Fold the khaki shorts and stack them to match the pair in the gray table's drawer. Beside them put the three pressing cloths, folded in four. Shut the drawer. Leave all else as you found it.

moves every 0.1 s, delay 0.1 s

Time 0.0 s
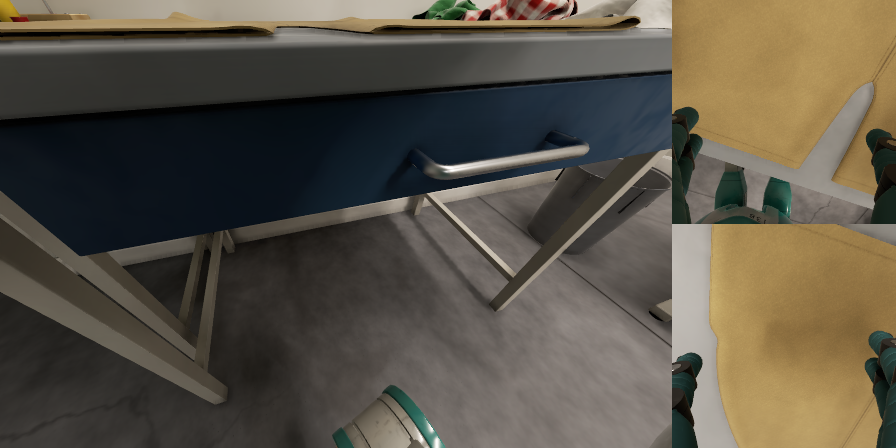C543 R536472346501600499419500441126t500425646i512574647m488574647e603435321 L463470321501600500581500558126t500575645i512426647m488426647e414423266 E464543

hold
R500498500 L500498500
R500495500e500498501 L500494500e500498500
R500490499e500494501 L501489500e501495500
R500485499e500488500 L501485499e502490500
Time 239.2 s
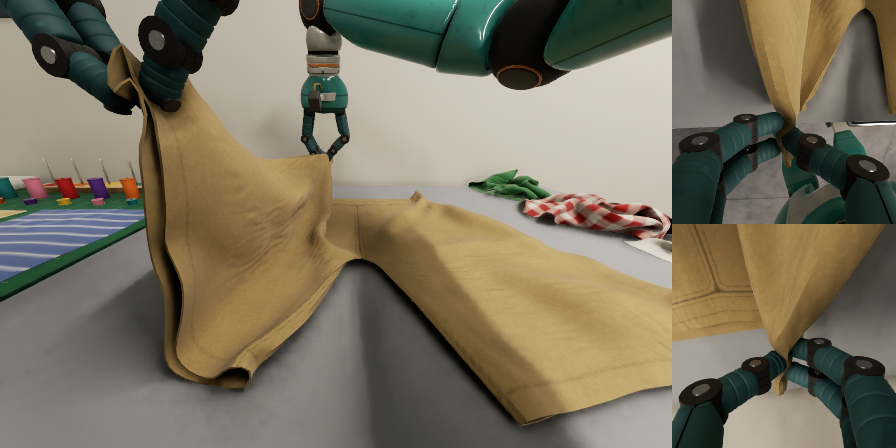C523 R495515378500597525401497511000t500494643i512507645m488507645e556479324 L477495284501600499599499490000t500505642i512491645m488491645e406424266 E483523

B487468512
B486466513
B485464514
B485463514
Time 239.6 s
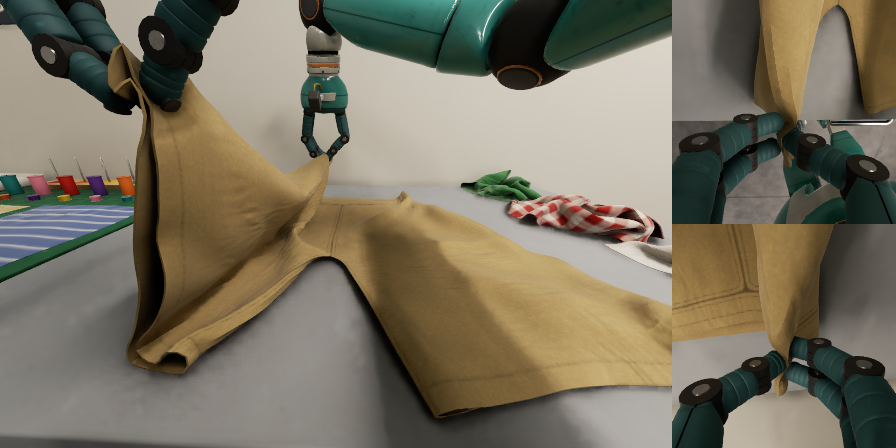C523 R495515378500597525401497511000t500494643i512507645m488507645e556479325 L477495284501600499599499490000t500505642i512491645m488491645e406425266 E483523

B485463514
B484462514
B484462514
B484462514
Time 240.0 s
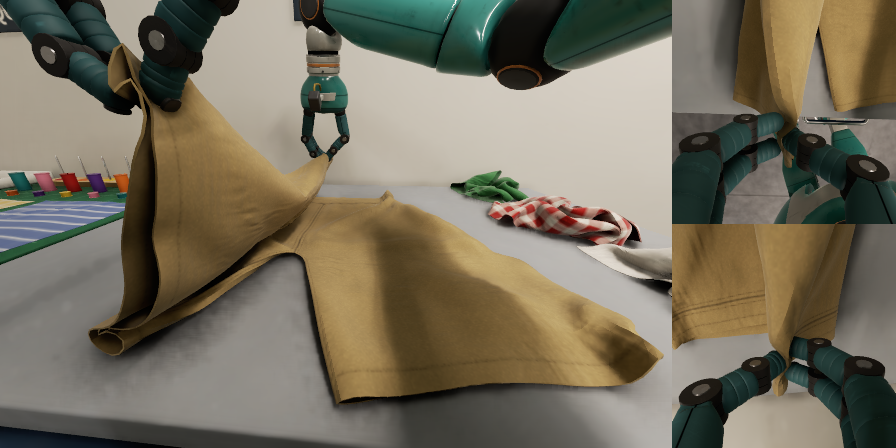C523 R495515378500597525401497511000t500494643i512507645m488507645e556479325 L477495284501600499599499490000t500505642i512491645m488491645e406425266 E483523

B485463514
B486464514
B486466513
B487468512
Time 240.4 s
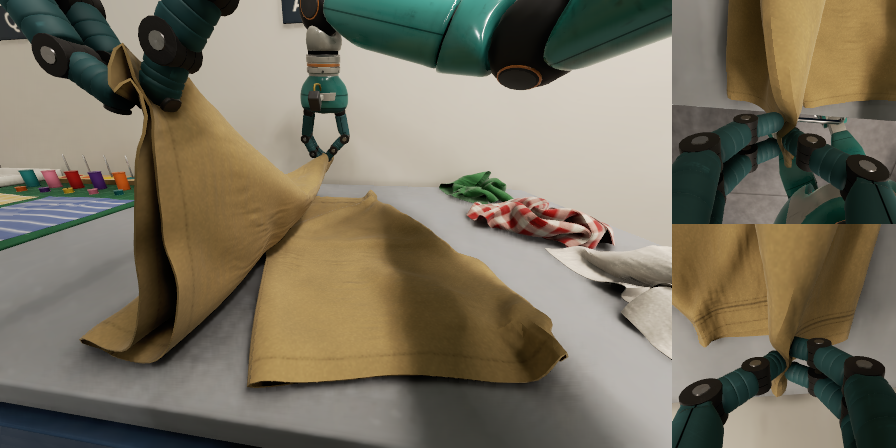C523 R495515378500597525401497511000t500494643i512507645m488507645e556479325 L477495284501600500599499490000t500505642i512491645m488491645e406425266 E483523

B488470511
B489473510
B490476509
B491479508
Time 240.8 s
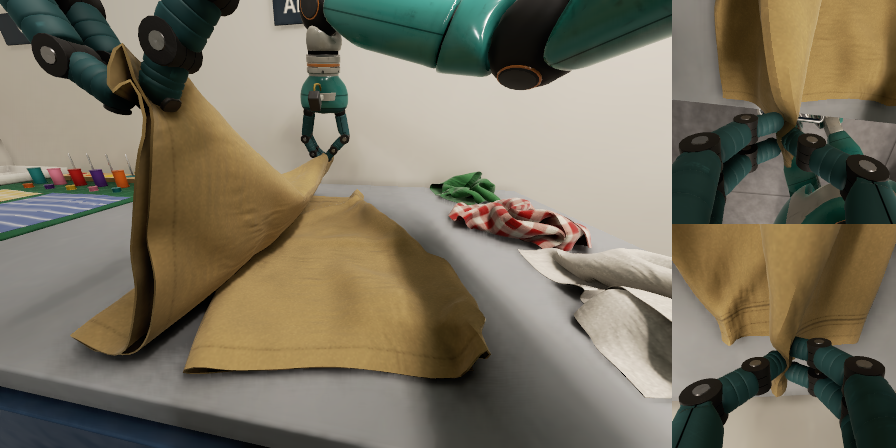C523 R495515378500597525401497511000t500494643i512507645m488507645e556479325 L477495284501600500599499490000t500505642i512491645m488491645e405425266 E483523

L499500500 B492482507
B494486505
B496491503
B498495502
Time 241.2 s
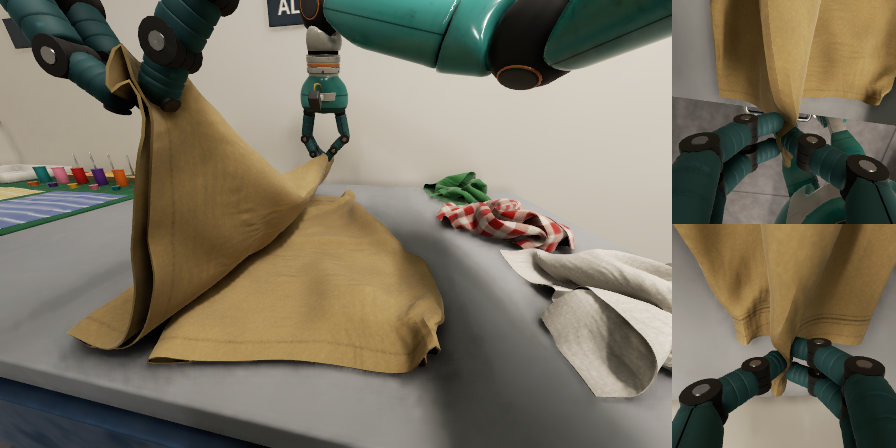C523 R494515378500597525401497511000t500494643i512507645m488507645e555479325 L477495284501600500599499490000t500505642i512491645m488491645e404425267 E483523

hold
hold
hold
hold
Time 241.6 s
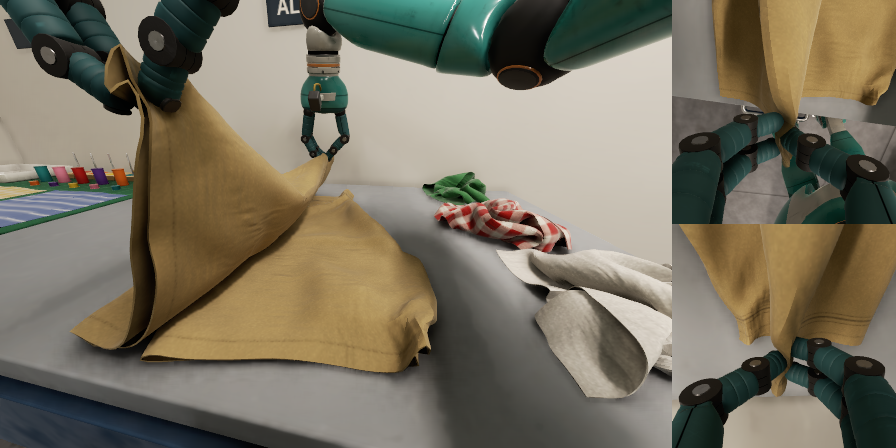C523 R495515378500597525401497511000t500494643i512507645m488507645e555479325 L477495284501600500599499490000t500505642i512491645m488491645e404425267 E483523

hold
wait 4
R503502500500501502500 L511506499
R505505501500501504500 L522512498
R507507501500501504500 L526515498
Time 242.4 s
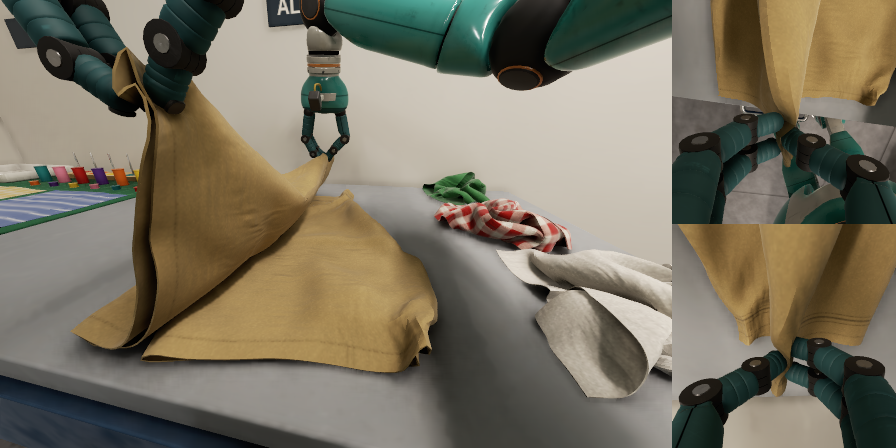C523 R495515378498597525401495512000t500494643i512507645m488507645e557480324 L480497284501600500599499490000t500505642i512491645m488491645e409425270 E483523

R507506501500501504500 L526515499500499500500
R506505501500501504500 L525515498
R506506501500501504500 L525514497
R506506501500502505500 L525514498501500500500e527502511
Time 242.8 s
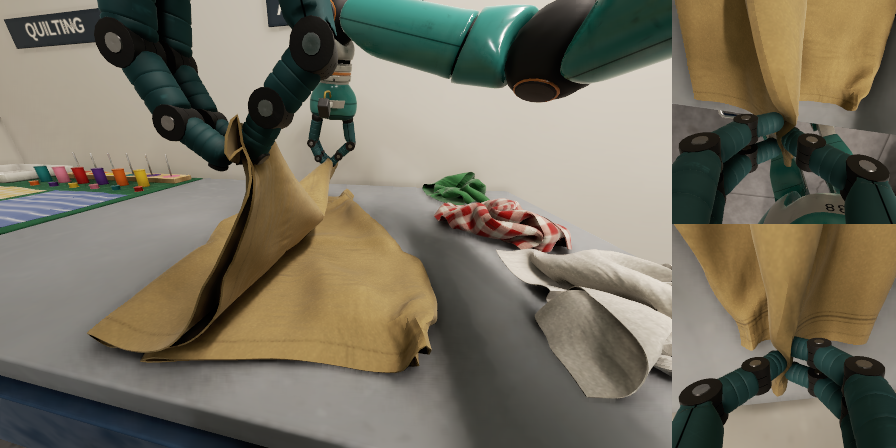C523 R498518379493597525402489514000t500494643i512507645m488507645e562483324 L491504283500600499600500491000t500505642i512491645m488491645e420427277 E483523

R506506501500502505500 L525515498e528502510
R507506500501501504500 L524514498500499501500
R507506500501500504500 L523514499500499501500
R506507500500500505500 L520515499501500502500
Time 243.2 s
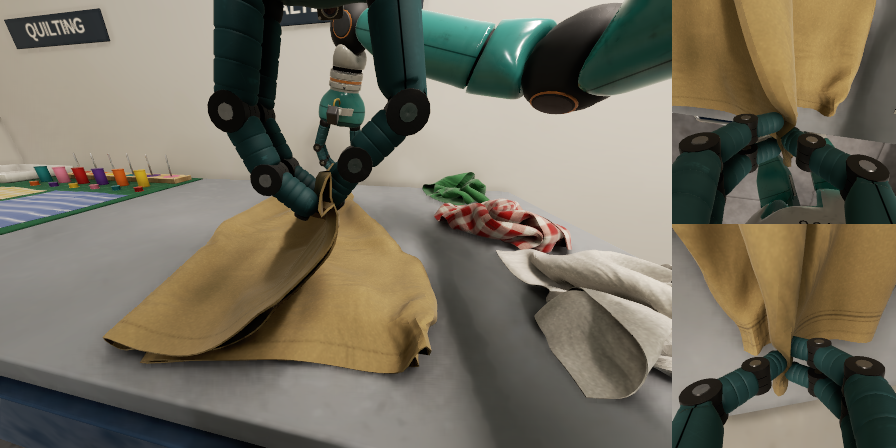C523 R500521379487596526403482516000t500494643i512507645m488507645e568487322 L502510282499600500600501492000t500505642i512491645m488491645e432429281 E483523

R506508501500500506500 L518516498501500503500
R506508501500500506500 L516516499501500504500
R506508500500499506500 L515516499501500504500
R506508500500499506500 L515516499501500504500
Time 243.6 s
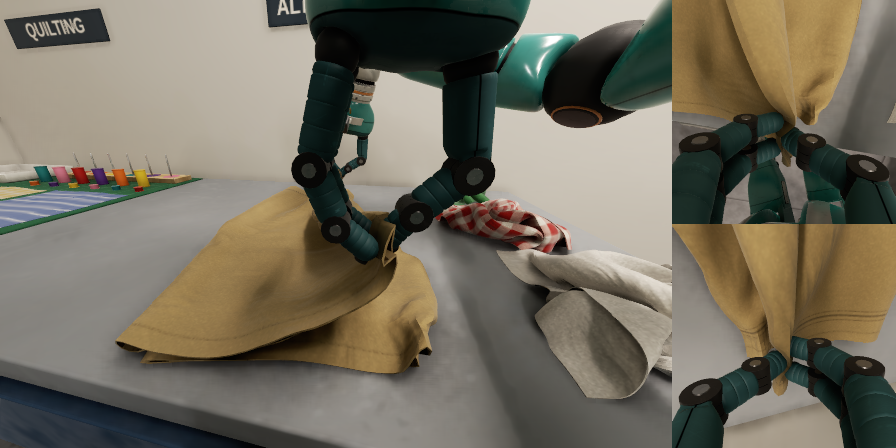C523 R503524379478594526405474515000t500494643i512507645m488507645e573490320 L510517281494600501599506492000t500505642i512491645m488491645e444433284 E483523

R507508500500499506500 L514516499501500505500
R506508500500499506500 L513516499501500505500
R506507500500499505500 L512515499502500504500
R505506500500499505500 L510514500502500504500
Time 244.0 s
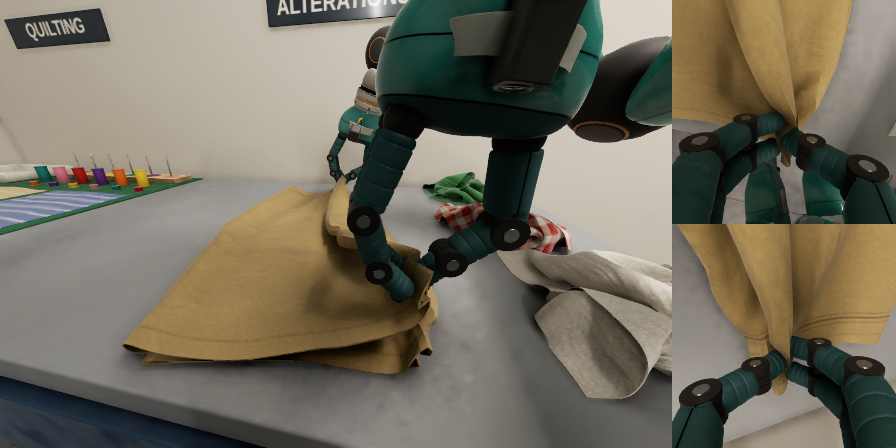C523 R505528379469592525407465514000t500494643i512507645m488507645e579494318 L515525281487599502599514492000t500505642i512491645m488491645e456436285 E483523

R504506500500500505500 L508512500501500504500e521505498
R503506500500500504500 L506512499501500504500
R503506500500499504500 L505511499501500504500
R502505501501499504500 L505511500501500504500
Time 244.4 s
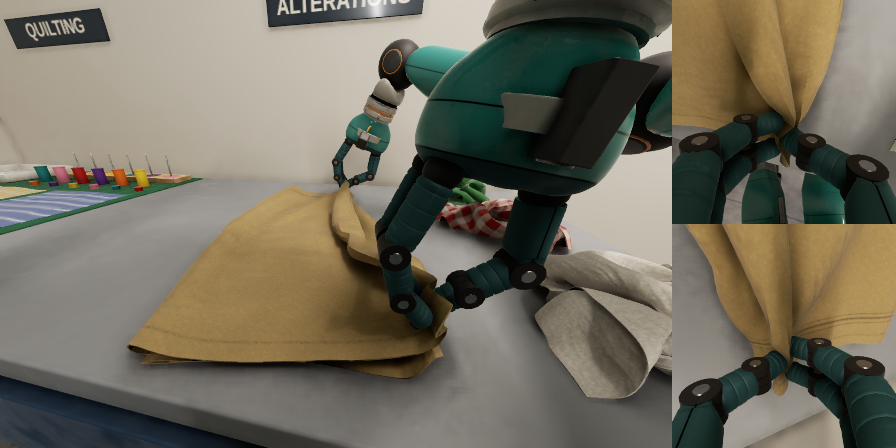C523 R507530379463590525410459513000t500494643i512507645m488507645e582497316 L518530281480598504598520492000t500505642i512491645m488491645e464439284 E483523

R502505500501500504500 L504511500501501504500
L502507500
R501501500 L501502500500500501500
hold
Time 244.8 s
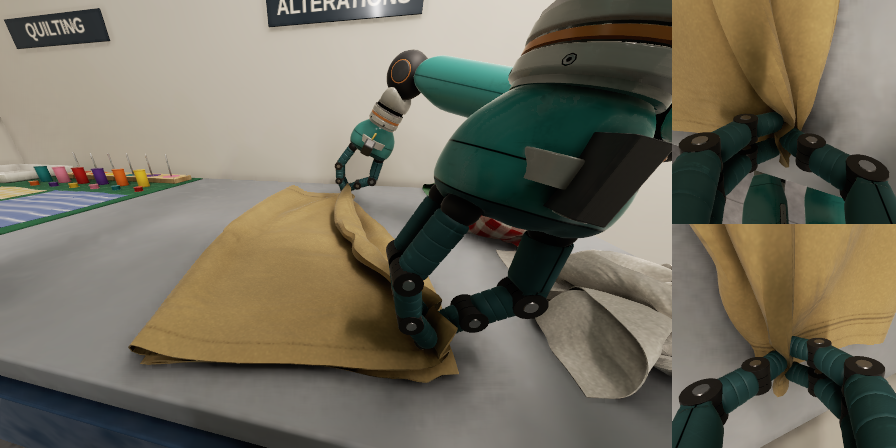C523 R507532379459588526412455513000t500494643i512507645m488507645e584498314 L520534281476597505597525492000t500505642i512491645m488491645e468441283 E483523

hold
hold
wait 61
R501501500501499506500 L502500499500500503500
R503501500502499511500 L503500499501500506500
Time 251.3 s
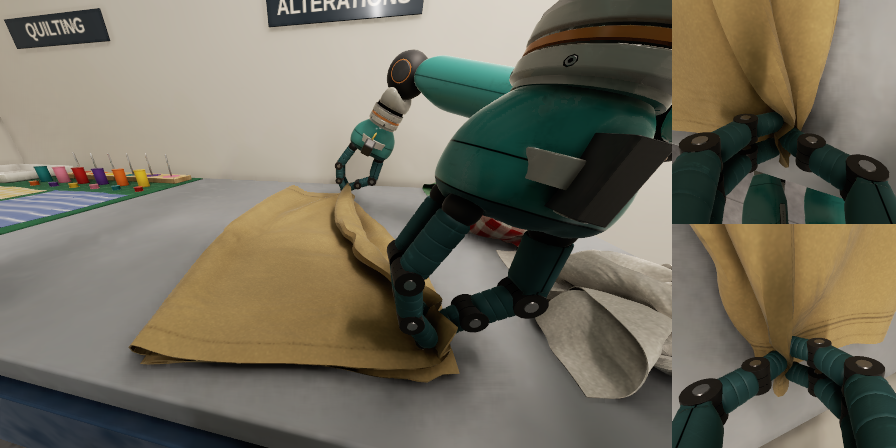C523 R507532379458587526412454512000t500494643i512507645m488507645e585499314 L520534281475597505596525492000t500505642i512491645m488491645e469441283 E483523

R506501500502499513500 L504500499502500507500
R505500501503498514500 L504500499502500507500
R504500501503499513500 L504500498501500507500
R503500501502499511500 L504500498501500506500t500482490
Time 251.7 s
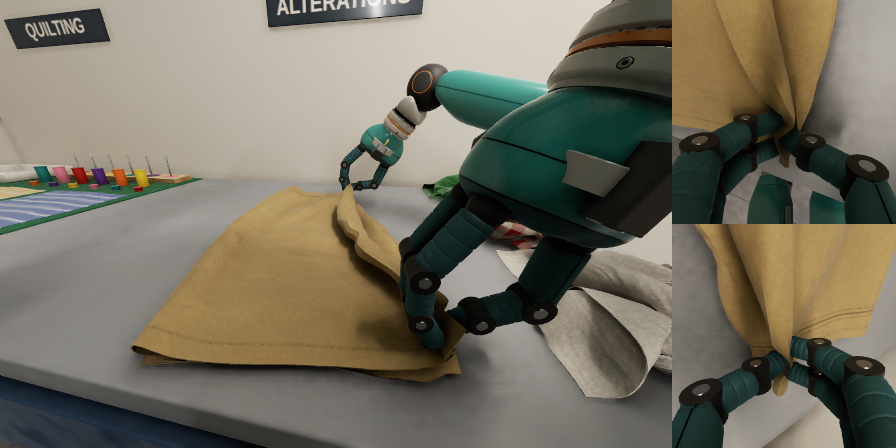C523 R509532379441576528423437509000t500494643i512507645m488507645e592505308 L521534280465593507593535492000t500505642i512491645m488491645e477443281 E483523

R503500500502499507500t500501500i500498499m500498499 L503500499501500504500t500490494i500510495m500511495
R502501500501500504500t500491502i500507500m500507500 Lt500505500i500498499m500498499
R502501500t500484503i500513501m500513501 L501501500500500501500t500516503i500489501m500489501
R501500500t500484502i500514501m500513501 L502501500t500518504i500487502m500488502
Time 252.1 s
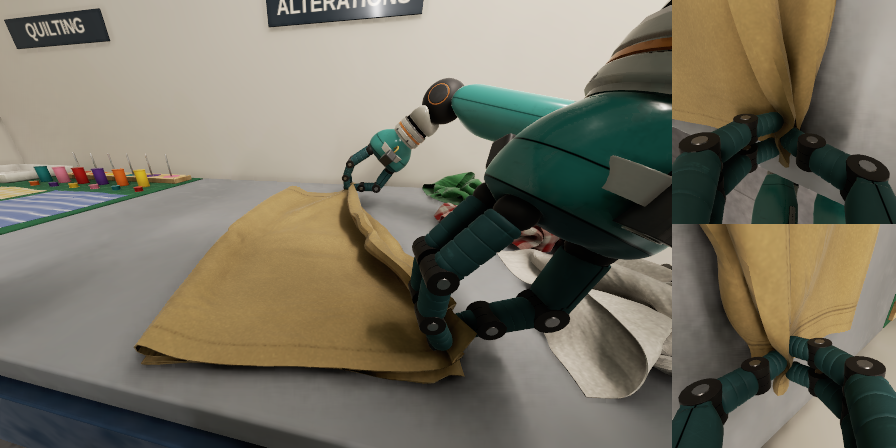C523 R510532379434570529429430507002t500490644i512510645m488510645e594507306 L522534280460591508591540493000t500507642i512490645m488490645e480443279 E483523

R502500500t500490501 Li500489502m500489502
Rt500496500i500504500 L501500500t500506501i500495501m500495501
R502500499i500501500m500501500 L502500500t500501500
R503500499t500499500i500501500m500501500 L503500499i500499500m500499500
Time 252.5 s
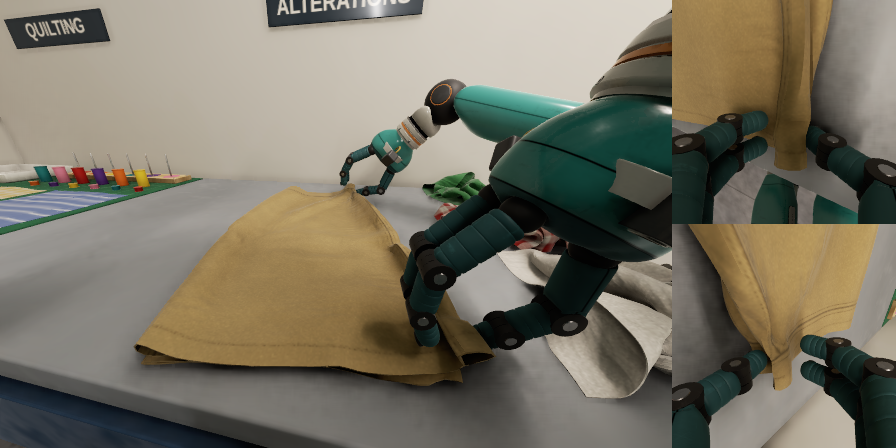C523 R510532379434570529429430507027t500478645i512521646m488521647e594507305 L523534280460591507591541493027t500523645i512479647m488479647e481444279 E483523

R506500499 L505499499
R508499498 L507499499
R510499498 L509499498
R510499498 L509499498
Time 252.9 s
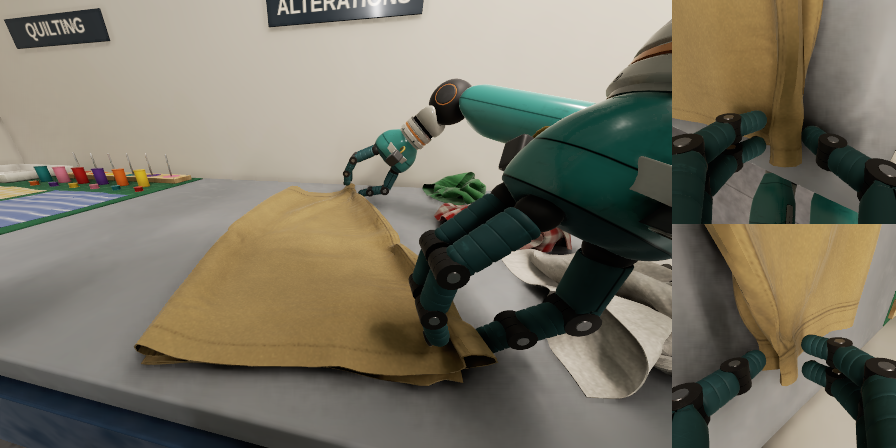C523 R513532379434570529429430507028t500477645i512522646m488522647e597506304 L525534279460591507591541493028t500523645i512478647m488478647e483445278 E483523

R511499498 L509498499
R511498498 L509498498
R510496498500500499500 L508497499500500499500
R509494497500500497500t500496500i500505500m500505500 L506495499500501498500t500504500i500496500m500496500
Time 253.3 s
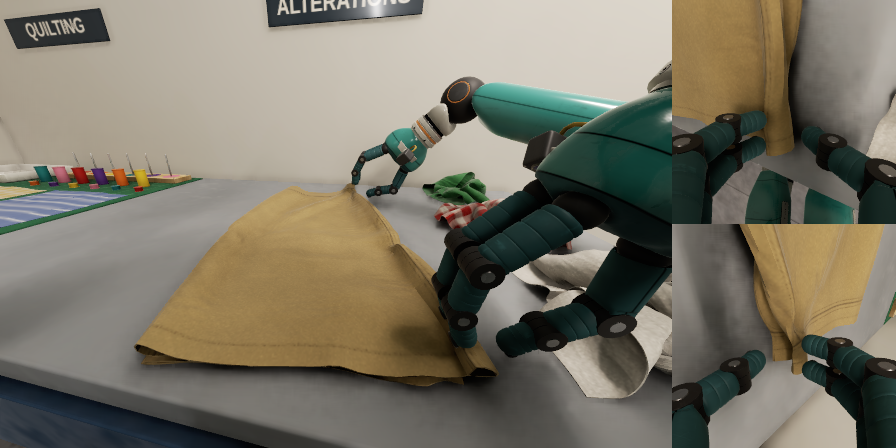C523 R518531378434570529429430507028t500477645i512522646m488522647e600506302 L529533278460591507591541493028t500523645i512478647m488478647e486445277 E483523

R506486496499501492500t500492500i500508500m500508500 L502488501499502495500t500508500i500492500m500492500
R502478494499502487500 L498482502497503491500t500508500
R500472493499502484500 L494478503497503489500
R500471494499502483500 L493476503497504489500
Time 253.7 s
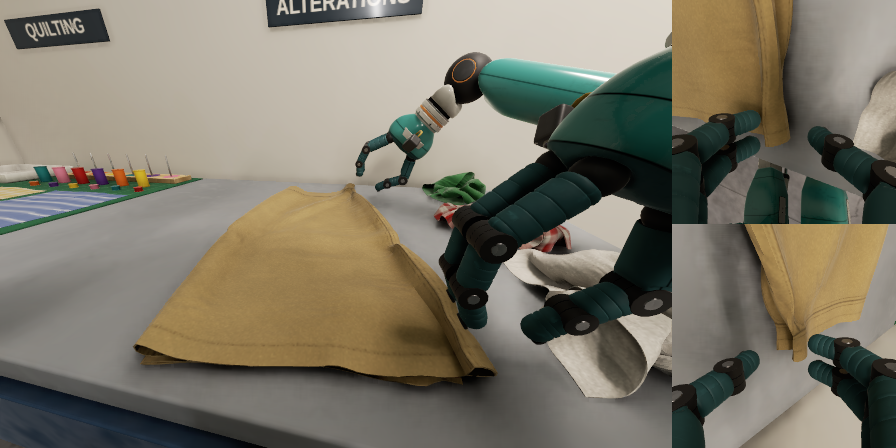C523 R520524376446579529420441509042t500470645i512529647m488529647e600497307 L530527279469595506594531489041t500530645i512472647m488471647e477440280 E483523

R500470494499503483500 L494476504496504489500i500499500
R499472494499503484500 L494478504496504490500
R500482496499501490500 L495486502498503494500
R500494498499500496500 L498495500499501498500
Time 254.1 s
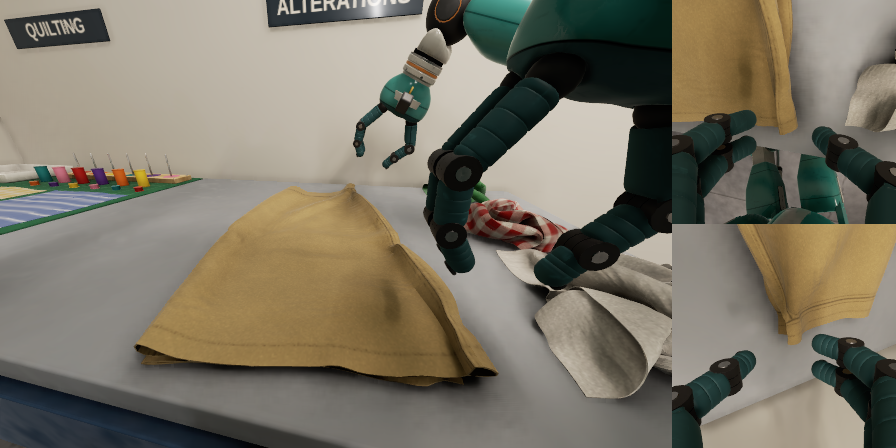C523 R521512373467589530408462513044t500469645i512530646m488530647e595487314 L527517281485599503597516482044t500531645i512470647m488470647e465435283 E483523

hold
R500500501
hold
B499503496
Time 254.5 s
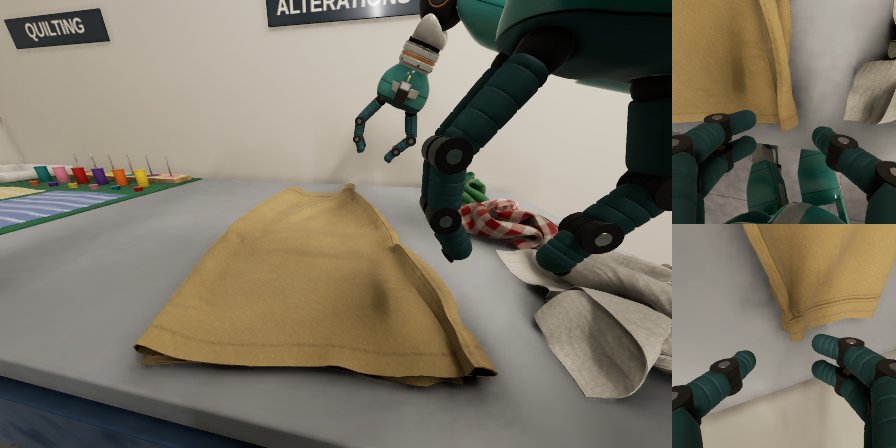C523 R521512373469590530408464513044t500469645i512530646m488530647e594487314 L527516280485599503597515481044t500531645i512470647m488470647e464435283 E483523

B496508490
B493513482
B491518475
B489523469
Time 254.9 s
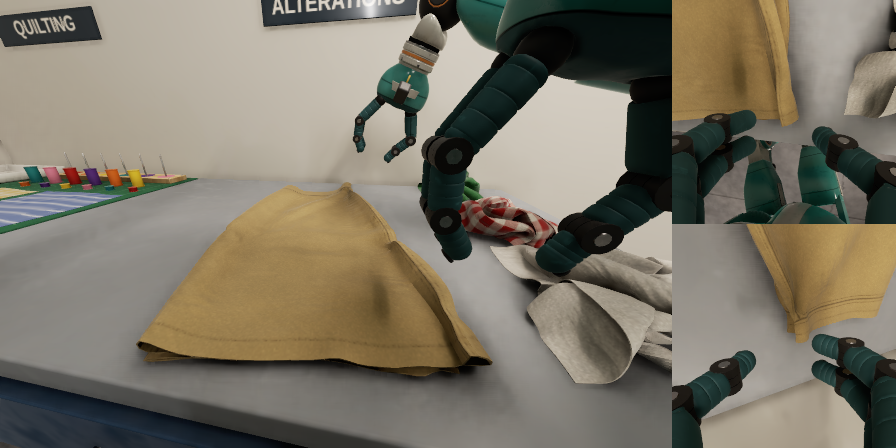C523 R521512373468590529408463513044t500469645i512530646m488530647e595487312 L527517280485599503597515481044t500531645i512470647m488470647e464435282 E483523

B487528463
B485531459
B484534455
B483535452
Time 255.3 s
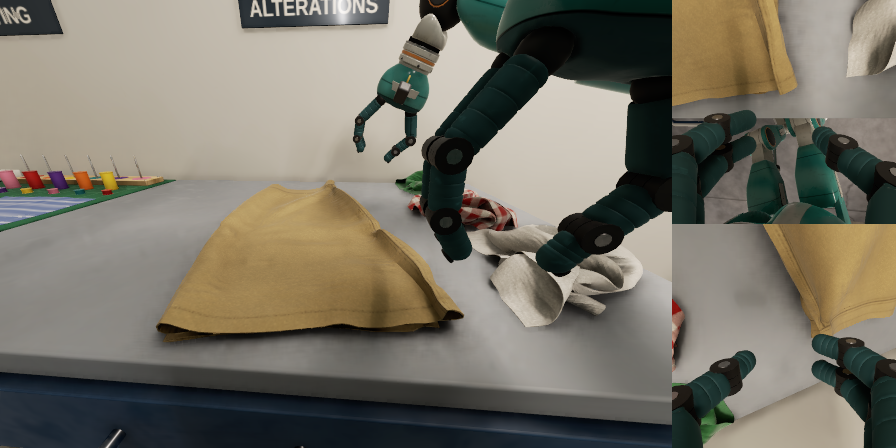C523 R521512373468590529408463513044t500469645i512530646m488530647e595487311 L527517280485599503597515482044t500531645i512470647m488470647e464436282 E483523

B483536450
B483537450
B483537451
B484535453
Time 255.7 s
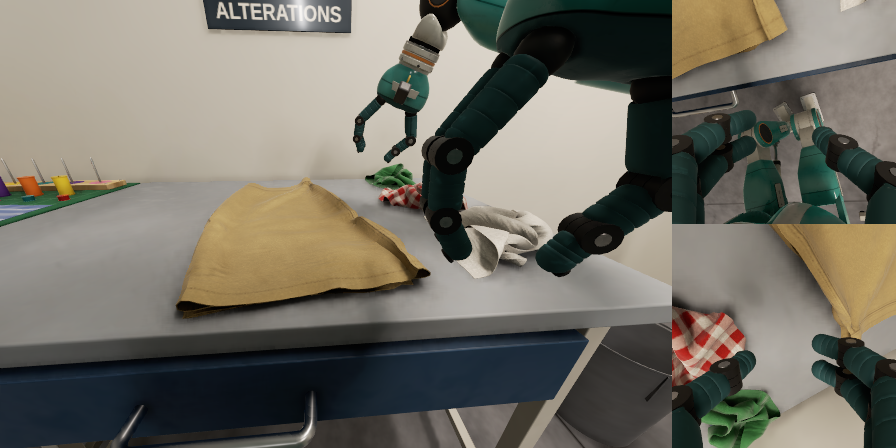C523 R521512373468590530408463513044t500469645i512530646m488530647e595487311 L527517280485599503597515482044t500531645i512470647m488470647e464435282 E483523

B485532457
B486529461
B488525465
B490521470
